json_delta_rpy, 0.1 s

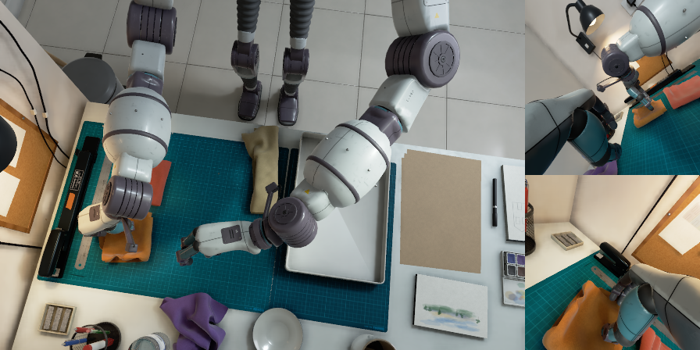R 817 -316 26, -1 5 -100, 19 -98 -5, 50, tips 21 23 153, 30 93 155, 6 93 155. L 855 -72 122, 31 -43 -85, -23 83 -51, 30, tips 21 -32 153, 30 -83 155, 6 -83 155. Base. Camera 924 78 1038, -29 -3 -96, -14 99 1

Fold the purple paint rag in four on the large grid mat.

{"right": {"position": {"x": -1.2, "y": 1.1, "z": -0.3}}}
